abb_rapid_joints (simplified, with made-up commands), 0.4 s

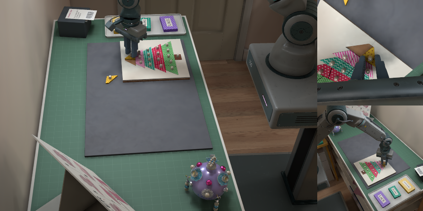R joints 21 43 8 95 -9 43 -54, 587 -147 38, -1 0 -100, 71 -71 0, 20. Torso joints 546. Camera 600 1120 924, -7 -74 -67, -100 7 3
MoveAbsJ [21.4,43.2,8.3,95.1,-8.7,42.7,-53.9], v10, fine, tool0;
g_MoveTo 19.7;
Set_torso [545.9];

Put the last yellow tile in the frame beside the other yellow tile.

MoveAbsJ [19.3,41.5,8.3,93.7,-8.6,45.8,-52.1], v80, fine, tool0;
g_MoveTo 22.3;
